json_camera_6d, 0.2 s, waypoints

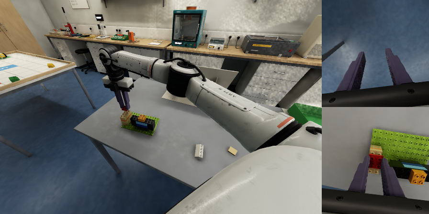R -194 -4 583, 0 75 66, 96 19 -22, 25. L -590 283 243, 0 75 66, -62 52 -59, 45. Base. Head -30 41. Camera 495, 0 -75 -66
{"right": {"position": [-0.194, -0.004, 0.583], "rotation": [0.293, -0.630, 0.719, 0.956, 0.192, -0.222], "gripper": 0.025}, "left": {"position": [-0.590, 0.283, 0.243], "rotation": [0.786, 0.408, -0.465, -0.618, 0.518, -0.591], "gripper": 0.045}, "base": [0.000, 0.000, 0.000], "head": [-0.518, 0.720]}

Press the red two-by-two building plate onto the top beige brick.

{"right": {"position": [-0.194, 0.006, 0.593], "rotation": [0.292, -0.633, 0.717, 0.957, 0.195, -0.217], "gripper": 0.000}, "left": {"position": [-0.590, 0.283, 0.243], "rotation": [0.787, 0.406, -0.464, -0.617, 0.519, -0.592], "gripper": 0.045}, "base": [0.000, 0.000, 0.000], "head": [-0.516, 0.720]}
